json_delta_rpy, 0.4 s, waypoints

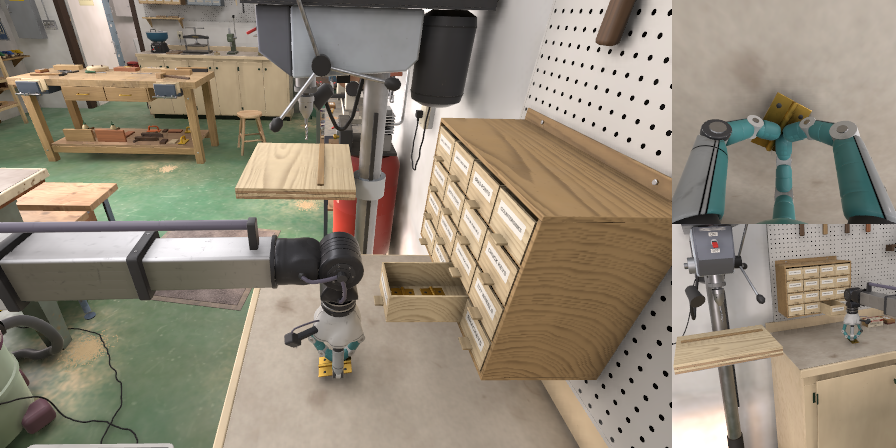R 85 -764 21, 0 -1 -100, 100 1 0, 3, tips 0 -13 132, 7 4 132, -7 4 132. Camera -362 -738 606, 85 -3 -52, -2 -100 3

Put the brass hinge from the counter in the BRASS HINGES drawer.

{"arm": {"position": {"x": 0.1, "y": -0.5, "z": 98.3}, "grip": 0.00, "thumb": {"thumb_x": 0.0, "thumb_y": 2.6, "thumb_z": -1.5}, "index": {"index_x": -3.1, "index_y": -1.7, "index_z": -2.5}, "middle": {"middle_x": 3.4, "middle_y": -1.7, "middle_z": -2.5}}}
